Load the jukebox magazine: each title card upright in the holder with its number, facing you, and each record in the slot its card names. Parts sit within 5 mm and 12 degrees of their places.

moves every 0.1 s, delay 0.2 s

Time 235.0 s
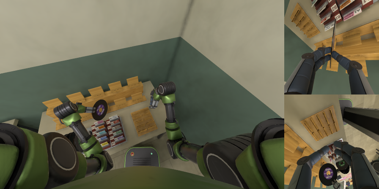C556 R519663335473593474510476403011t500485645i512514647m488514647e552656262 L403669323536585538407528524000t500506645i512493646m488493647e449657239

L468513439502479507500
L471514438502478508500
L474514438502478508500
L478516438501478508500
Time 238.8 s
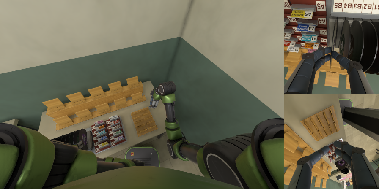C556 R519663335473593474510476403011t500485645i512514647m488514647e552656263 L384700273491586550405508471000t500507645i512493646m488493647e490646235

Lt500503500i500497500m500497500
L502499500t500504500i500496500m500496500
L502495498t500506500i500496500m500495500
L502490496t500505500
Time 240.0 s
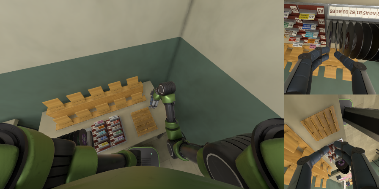C556 R519663335473593474510476403011t500485645i512514647m488514647e552656262 L379680260491586550405507470012t500515645i512486647m488486647e484649249

L490475477
L494483485
L497491492
L499496496
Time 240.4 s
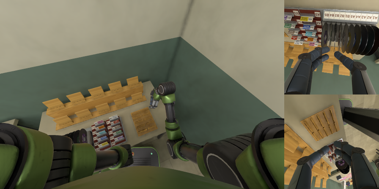C556 R519663335473593474510476403011t500485645i512514647m488514647e552656263 L375672252491586550405508471012t500515645i512486647m488486647e475652252

hold
hold
hold
hold
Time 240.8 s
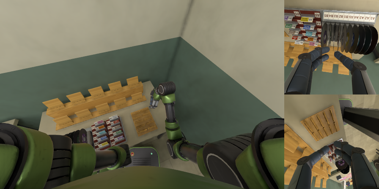C556 R519663335473593474510476403011t500485645i512514647m488514647e552656263 L375670251491586550405508471012t500515645i512486647m488486647e472653252

hold
hold
hold
hold
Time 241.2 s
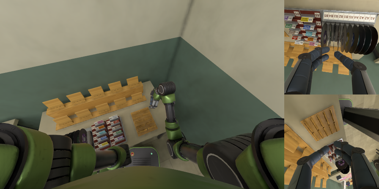C556 R519663335473593474510476403011t500485645i512514647m488514647e552656263 L375670251491586550405508471012t500515645i512486647m488486647e472653252

hold
hold
hold
hold
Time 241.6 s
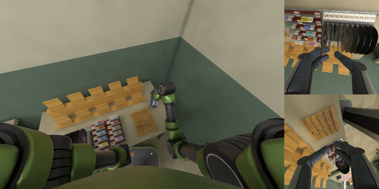C556 R519663335473593474510476403011t500485645i512514647m488514647e552656263 L375670251491586550405508471012t500515645i512486647m488486647e472653252

done
